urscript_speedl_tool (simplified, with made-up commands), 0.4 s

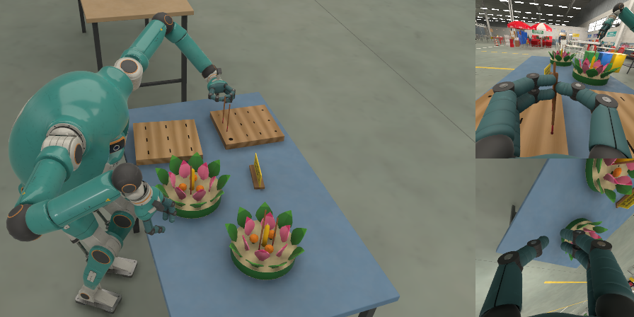R -126 1012 902, 33 91 24, 42 -37 83, 17, tips 0 -18 146, 12 16 146, -12 17 146. L 33 1117 1684, 32 -1 -95, -95 -2 -32, 0, tips 0 10 130, 12 -7 131, -12 -7 130. Base. Camera 2024, 5 65 76, 100 -8 0

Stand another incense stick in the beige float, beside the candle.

right: speedl(in_tool([0.000, 0.000, 0.000, 0.00, 0.00, 0.00]), a=5)
right: rq_move(220)
right: set_thumb([0.000, 0.000, 0.000])
right: set_index([0.000, 0.000, 0.000])
right: set_middle([0.000, 0.000, 0.000])
left: speedl(in_tool([0.022, 0.002, -0.001, 0.00, 0.00, 0.01]), a=5)
left: rq_move(254)
left: set_thumb([0.000, 0.000, 0.000])
left: set_index([0.000, 0.000, 0.000])
left: set_middle([0.000, 0.000, 0.000])
set_base([0.000, 0.000, 0.000])
